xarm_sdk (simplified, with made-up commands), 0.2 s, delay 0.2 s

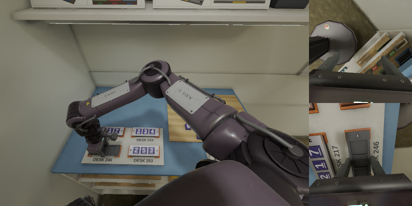R 479 12 32, 0 0 -100, -81 59 0, 51. L 240 122 30, 7 9 -99, 99 7 7, 110. Base. Head -34 46. Camera 120 -45 643, 57 -39 -72, -57 -82 0
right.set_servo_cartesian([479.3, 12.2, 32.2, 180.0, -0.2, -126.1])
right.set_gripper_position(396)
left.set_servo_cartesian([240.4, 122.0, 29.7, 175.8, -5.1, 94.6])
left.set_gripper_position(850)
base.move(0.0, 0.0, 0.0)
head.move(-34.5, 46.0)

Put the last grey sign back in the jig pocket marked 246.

right.set_servo_cartesian([479.1, 12.2, 24.3, 180.0, 0.2, -126.1])
right.set_gripper_position(320)
left.set_servo_cartesian([240.3, 122.0, 29.8, 175.8, -5.2, 94.6])
